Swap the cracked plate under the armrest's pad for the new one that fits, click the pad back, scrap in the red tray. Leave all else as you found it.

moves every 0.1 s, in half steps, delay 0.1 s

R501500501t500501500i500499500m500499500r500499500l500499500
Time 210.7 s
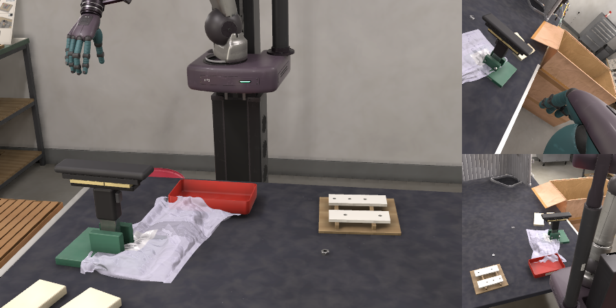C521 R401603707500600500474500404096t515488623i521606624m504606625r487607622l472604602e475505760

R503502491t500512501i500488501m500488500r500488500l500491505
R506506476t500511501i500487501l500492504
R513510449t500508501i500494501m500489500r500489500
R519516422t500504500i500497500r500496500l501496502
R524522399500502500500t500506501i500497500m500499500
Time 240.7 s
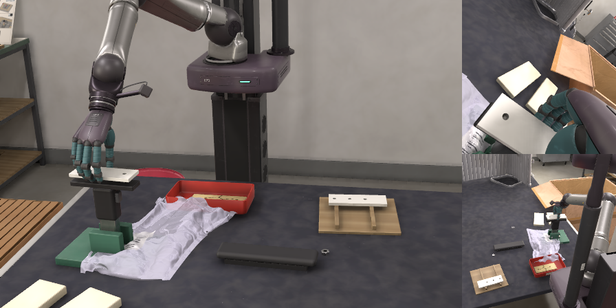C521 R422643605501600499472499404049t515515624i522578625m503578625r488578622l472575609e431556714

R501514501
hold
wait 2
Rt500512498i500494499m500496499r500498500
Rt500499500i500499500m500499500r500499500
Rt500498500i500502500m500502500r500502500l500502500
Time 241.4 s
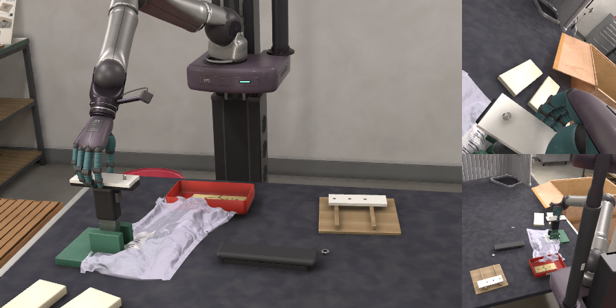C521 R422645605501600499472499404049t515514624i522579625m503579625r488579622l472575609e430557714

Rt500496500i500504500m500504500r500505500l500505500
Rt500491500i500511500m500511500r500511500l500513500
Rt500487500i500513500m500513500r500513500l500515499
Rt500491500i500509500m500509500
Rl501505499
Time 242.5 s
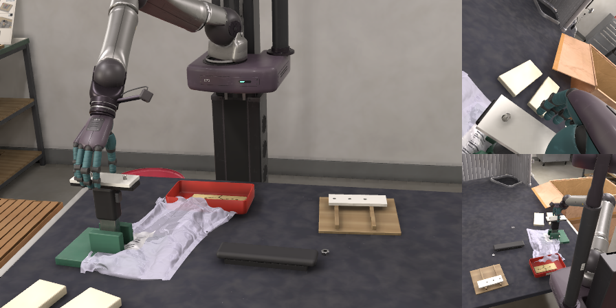C521 R422643605501600499472499404076t515501624i521592626m504592626r487593622l473592608e431555714

R548426496e528456502
R586450488500498500500e545456485
R618480483e559462470
R632498480501496501500e565470460
R637508481e568476457
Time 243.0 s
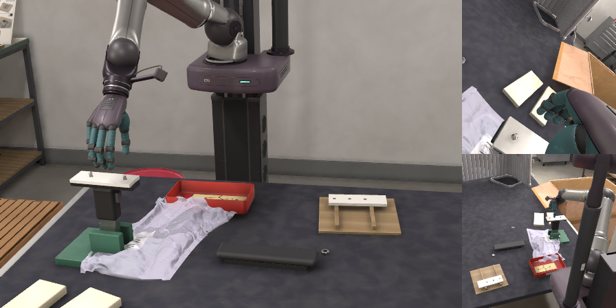C521 R437632602501600499472499404076t515501624i521592626m504592626r487593622l473591608e440546712

R635514480e571484454
R634524481500498500500e571494452
R631532481500498500500e572502450
R630540483500496500500e574510449
R627548483
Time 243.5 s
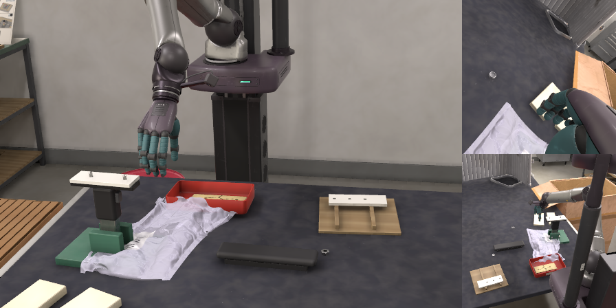C521 R465637597501600499474499403076t515501624i521592626m504592626r487593622l473591608e455545702

R625552481
R624556483500498500500
R621560483
R618564483500498500500
R613572483
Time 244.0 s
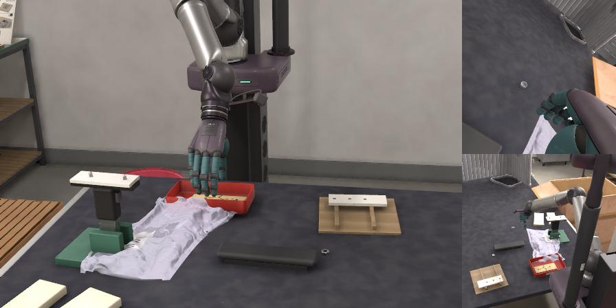C521 R492649593501600500476500403076t515501624i521592626m504592626r487593622l473591608e471552691

R606582485500498500500e579564454
R589594488500498500500
R568602493
R542596496
R521578501
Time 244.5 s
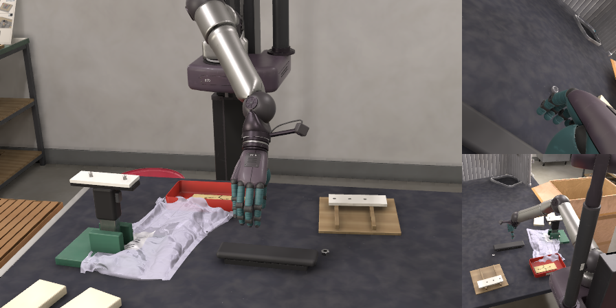C521 R512668590500600501477501403076t515501624i521592626m504593626r487593622l473591608e485566682

R507552501499500501500
hold
hold
hold
hold
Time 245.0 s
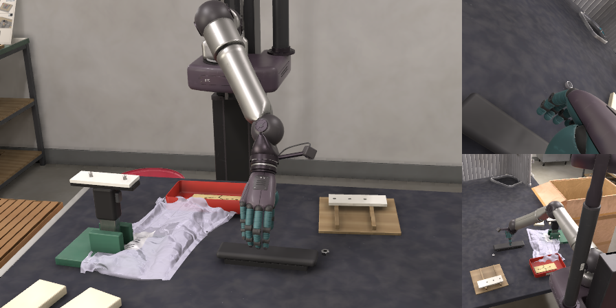C521 R514677589500600500477500403076t515501624i521592626m504593626r487593622l473591608e487571681

hold
hold
R497498503
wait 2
R497510503
R497526503
R499546504500502500500
R500554503
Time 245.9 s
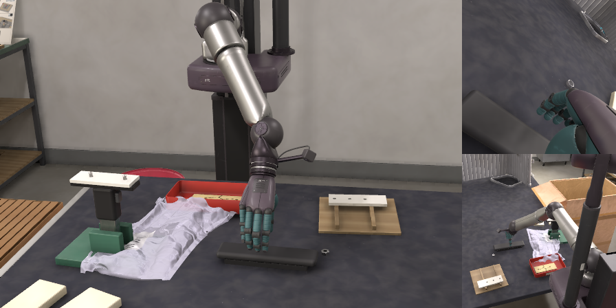C521 R513681589500600500477500403076t515501624i521592626m504593626r487593622l473591608e487574680

R500552503
R500542503
R499524501
hold
hold
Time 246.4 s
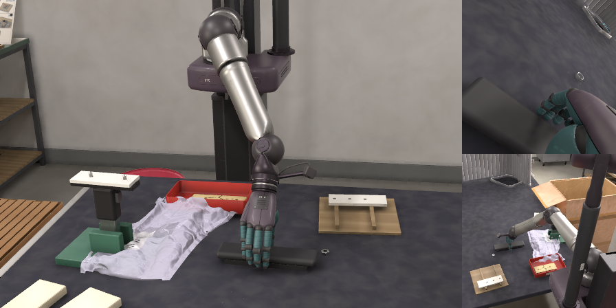C521 R513690589500600500476500403076t515501624i521592626m504593626r487593622l473591608e489580679

R497498503
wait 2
Rt500505500i500496500m500495500r500496500l499494501
Rl499494501
Rt500505500i500496500m500495500l499496500
Rt500505500i500496500m500495500r500496500l499501499
Ri500496500m500495500r500496500l499503498
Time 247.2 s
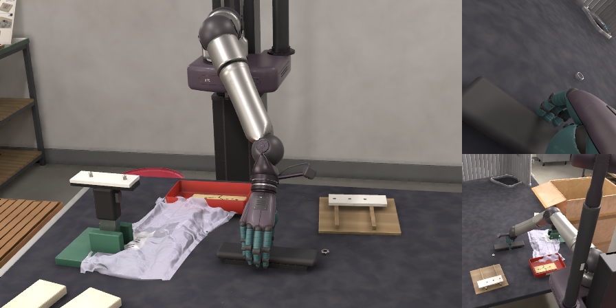C521 R513690590500600500477500403067t515506624i521588626m504587626r488589622l473583611e489580679

Rt500504500i500496500m500495500r500496500l499506498
Rt500504500i500496500m500495500r500496500l499508498
Rt500504500i500495500m500495500r500495500
Rt500504500i500495500m500500499r500495500
Rt500499500i500499500r500495500
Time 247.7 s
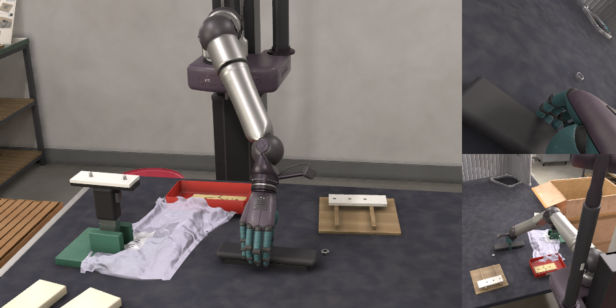C521 R513690589500600500477500403056t515511624i521582626m504581626r488582622l472589609e489580679

Rt501518498i500492499m500494499r500495500
Rt503537491i500482497m500488498r500495499l501499500
Rt505551482i500474494m500485497r500493499l501498501
Rl500498501
R499488501t504550481i500472493m500483496r501492499l500498501
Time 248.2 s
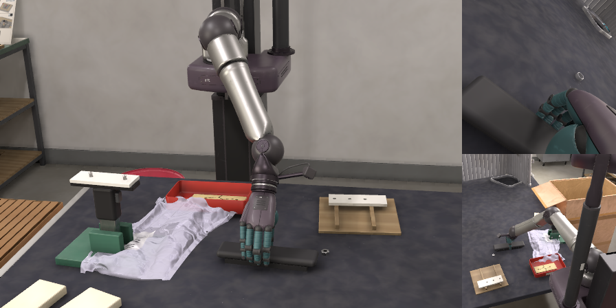C521 R513690590500600500477500403052t516514624i521581625m504581625r487580622l473589609e489580679

R499470501l500499500
R499442501t503549481
R499410501
R496384504e481422517
R490368504e477412525
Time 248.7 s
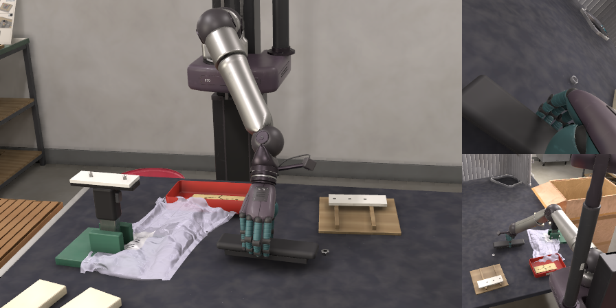C521 R513680589500600500476500403051t517514625i521581625m504580625r488580622l473584611e487571681

R478366506
R461368509
R444376513
R425384515t501549481
R410398516
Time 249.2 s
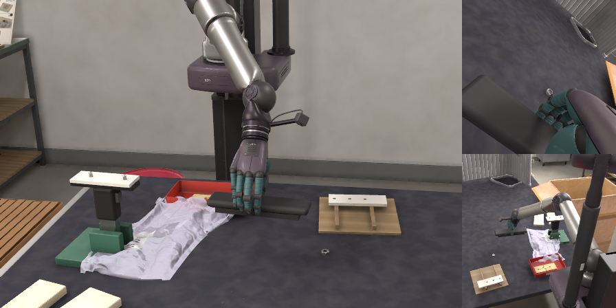C521 R506653591499600500476500403051t517514625i521581625m504580625r488580622l473584611e477553689

R397410518
R387422523501502499500
R382430523
R376440523e432472548
R373450523
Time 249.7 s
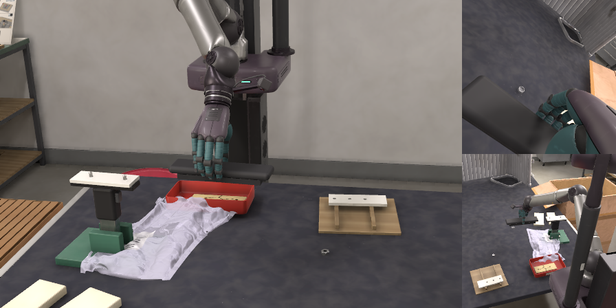C521 R484635594500600500476500403051t516514624i521581625m504580625r488580622l473584611e461543699

R370460523
R366470525
R363480525
R363490525
R363496525500502500500e434520534
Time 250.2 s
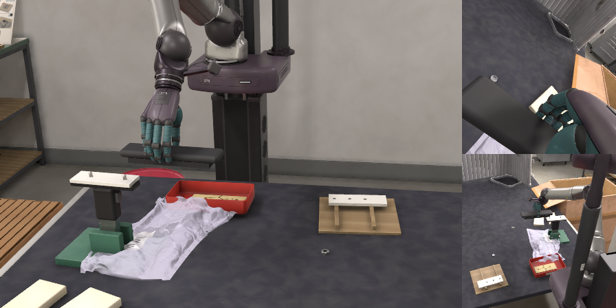C521 R456628599500600501476501403051t516514624i521581625m504580625r488580622l473584611e446543709

R363500525
R369504524
R376508523
R401518519
R435530513499500501500
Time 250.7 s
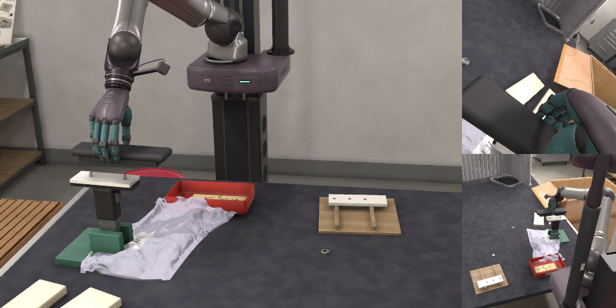C521 R428629604500600501475501403051t516514624i521581625m504580625r488580622l473585610e433550716

R469530506
hold
R497506503
hold
hold
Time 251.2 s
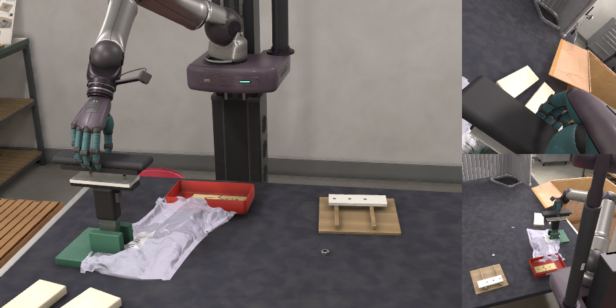C521 R422634605500600500475500403051t516514624i521581625m504580625r488580622l473585610e431553716

hold
Rt501549481m501483496
hold
R504498501
hold
hold
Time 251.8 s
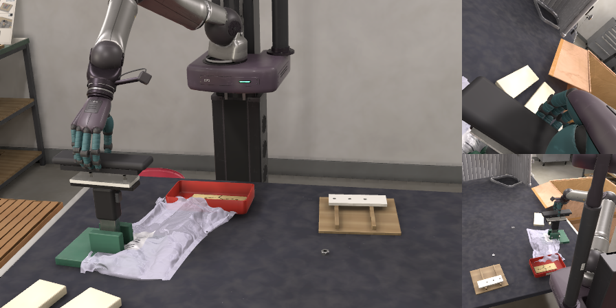C521 R422634605500600500475500403051t515514624i521580625m505581625r488581622l473585610e431552716

hold
hold
R500500503500504500500
R500504503500506500500
R500510503500508500500
R500512503
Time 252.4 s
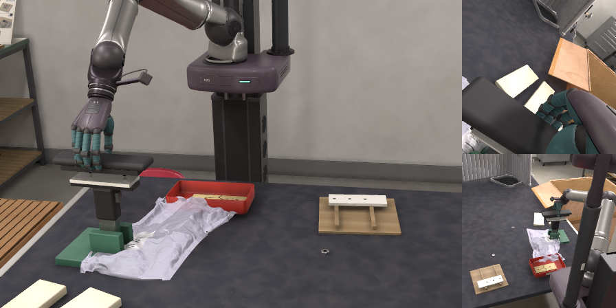C521 R422635605500600500473500404051t515514624i521580625m505581625r488581622l473585610e432552715

R500516503500504500500
R500518503
R501524501e505508489
R501526501
R501528501
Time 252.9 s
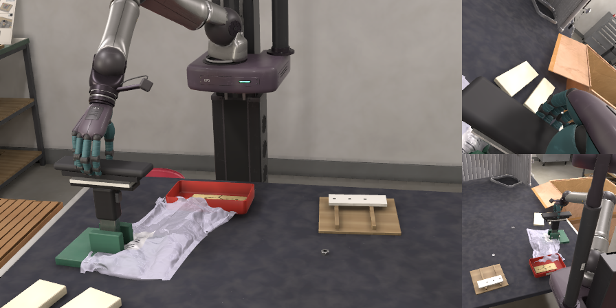C521 R422639605500600500470500404051t514514624i521580625m505581625r488581622l473586610e432553714

R502530504
R502530504
R502530504t506550481i499473494r500493499
hold
hold
R502516504
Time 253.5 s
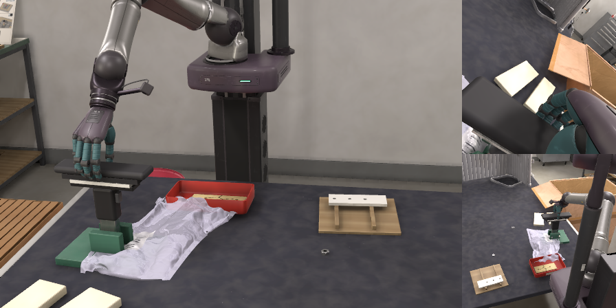C521 R422640605499600500470499405051t514514624i521580625m505580625r488580622l473586610e433554713

R502506504
R502498504
R502490504
R503488503
hold
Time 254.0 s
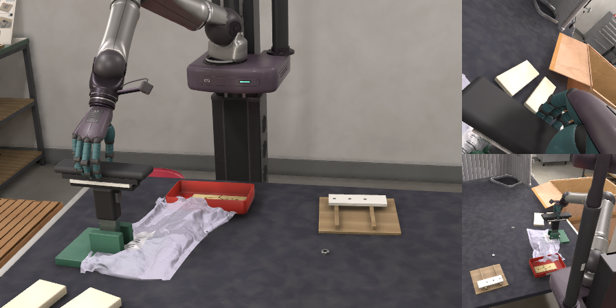C521 R422640605500600501471501404051t515514624i521580625m505580625r488580622l473586610e432553714

hold
hold
R502496504
hold
hold
hold
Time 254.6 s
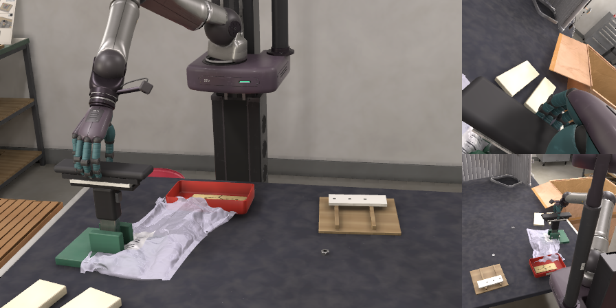C521 R422640605500600500471500404052t515514624i521581625m505581625r488581622l473587610e432553714

Rt502532492i499483497m500490498r500496499l500501500
Rt500506500i500497500m500498500r500499500
Rt500498500i500502500m500502500r500502500l500502500
Rt500496500i500504500m500503500r500504500l500503499
R501498501t500490499i500507500m500507500r500508500l500507498
Rt501482499i500518500m500518500r500517500l500512495
Rt501487500i500513500m500514500r500511500l500510496
Rt500495500i500504499m500505499r500504499l499506497
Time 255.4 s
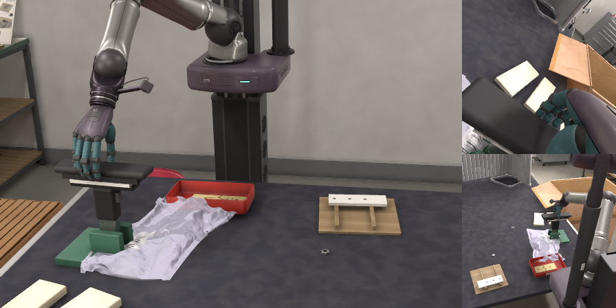C521 R422639605500600500470500404080t515500624i521595626m505595626r487595622l473596607e432553714

R500492503l499500500
R500476503i500497500m499497500l500496502
R500454503t500501500l500499501
R502430504
R507414515m500499500
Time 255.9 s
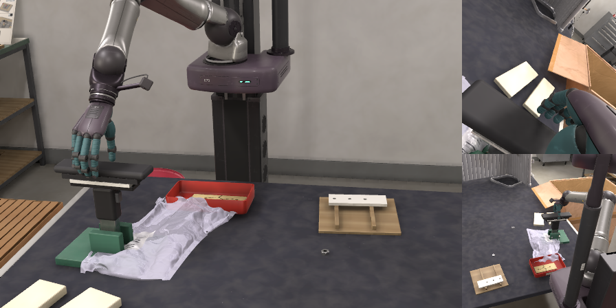C521 R422635605500600500470500405081t515499624i521594625m504595625r488595621l473595607e432551716

R516410535
R525416557
R530430573e517426563
R530444573
R526462560
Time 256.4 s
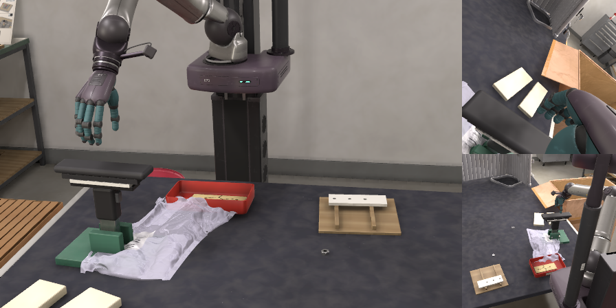C521 R426618615499600500470500404081t515499624i521594625m504594625r488595621l473594607e435537728

R518474542
R510486524
hold
hold
hold
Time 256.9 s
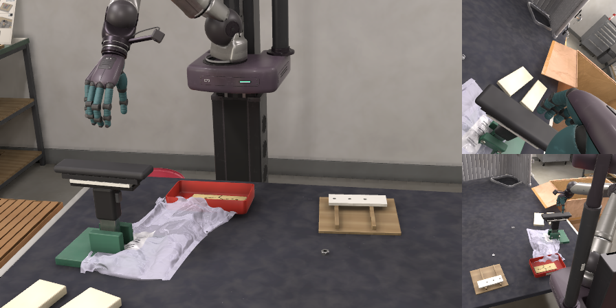C521 R429614621500600500470500405081t515499624i521594625m504594625r488595621l473594607e436532732

hold
hold
hold
hold
hold
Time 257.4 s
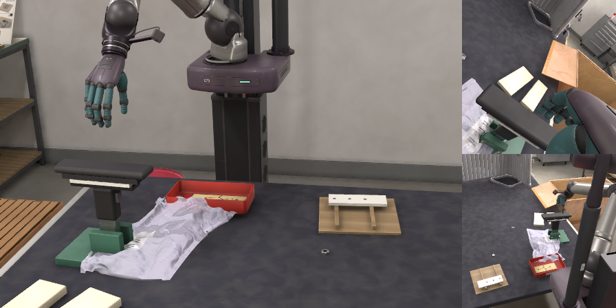C521 R429614621500600500470500405081t515499624i521594625m504594625r488595621l473594607e436532732

hold
hold
hold
hold
hold
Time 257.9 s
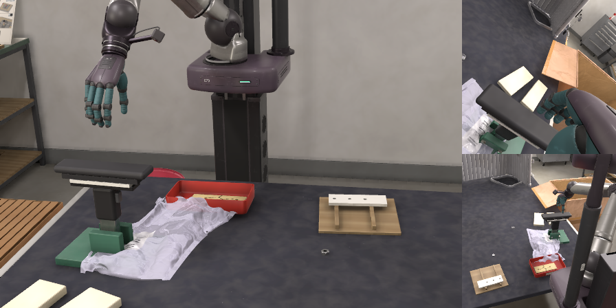C521 R429614621500600500470500404081t515499624i521594625m504594625r488595621l473594607e436532732

done
